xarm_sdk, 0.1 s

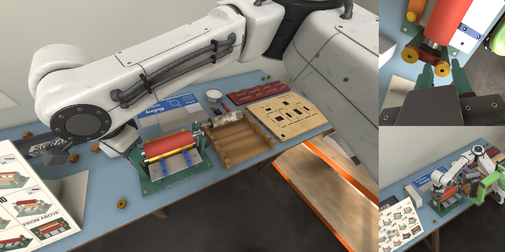R 724 238 163, 0 0 -100, -82 -58 0, 34. Base. Head -25 50. Camera 512 162 479, 58 -27 -76, -43 -91 0
arm.set_servo_cartesian([724.2, 237.5, 162.6, 179.8, 0.1, -54.6])
arm.set_gripper_position(308)
base.move(0.0, 0.0, 0.0)
head.move(-25.2, 49.8)

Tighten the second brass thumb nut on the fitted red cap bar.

arm.set_servo_cartesian([724.4, 237.6, 163.2, 179.8, 0.1, -43.1])
base.move(0.1, -0.1, 0.0)
